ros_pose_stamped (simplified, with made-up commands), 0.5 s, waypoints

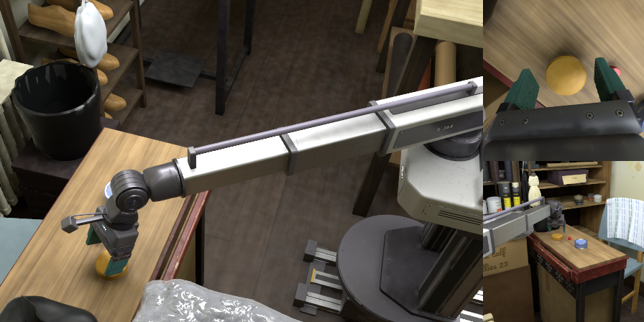R 764 551 799, 27 33 -90, 78 -63 0, 81. Base. Camera 378 1075 1796, 13 -66 -74, -96 -26 6
pose: {position: {x: 0.7644, y: 0.5506, z: 0.7990}, orientation: {x: -0.881, y: -0.419, z: -0.197, w: 0.095}}
gripper: {position: 0.0813}
base: {forward: 0.0000, left: 0.0000, turn_left: 0.000}

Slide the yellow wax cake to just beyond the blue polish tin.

pose: {position: {x: 0.7646, y: 0.5511, z: 0.7971}, orientation: {x: -0.882, y: -0.417, z: -0.198, w: 0.093}}
gripper: {position: 0.0940}
base: {forward: -0.0001, left: 0.0000, turn_left: 0.000}
